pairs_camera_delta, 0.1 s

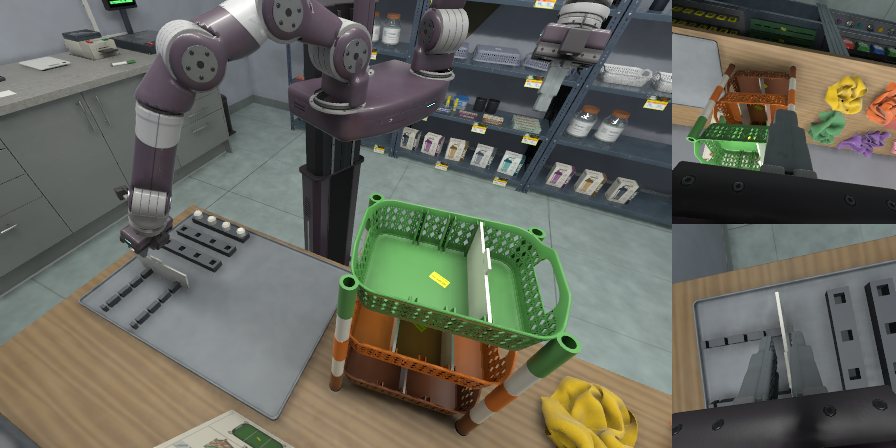R -469 59 739, -50 47 73, 43 -59 68, 18. L 384 -222 559, -21 90 39, 89 34 -30, 0. Base. Camera 680, 5 -73 -68

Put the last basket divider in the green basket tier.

R: position x=+0 y=+10 z=+8 | L: position x=+0 y=+0 z=+0 | base forward=+0 left=+0 turn_left=+0.0
